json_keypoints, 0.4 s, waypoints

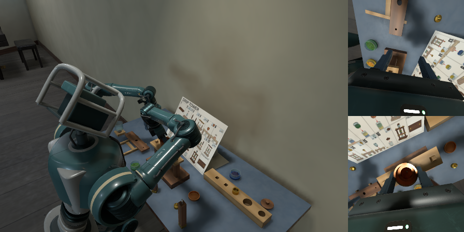R 425 81 203, 33 -10 -94, -27 -96 1, 55. L 466 268 188, 0 0 -100, 100 -1 0, 71. Base. Camera -98 -717 924, 51 69 -51, 80 -60 -3
{"right": {"points": [385.4, 92.4, 315.8, 435.4, 116.5, 203.0, 415.1, 44.5, 203.5]}, "left": {"points": [465.8, 268.0, 308.5, 511.4, 267.6, 188.6, 420.9, 268.6, 188.4]}, "base": [0.0, 0.0, 0.000]}

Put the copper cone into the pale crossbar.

{"right": {"points": [384.5, 92.2, 304.9, 433.2, 111.5, 192.2, 415.6, 49.1, 192.6]}, "left": {"points": [465.7, 268.1, 308.5, 511.3, 267.7, 188.6, 420.8, 268.6, 188.4]}, "base": [-0.1, -0.1, 0.000]}
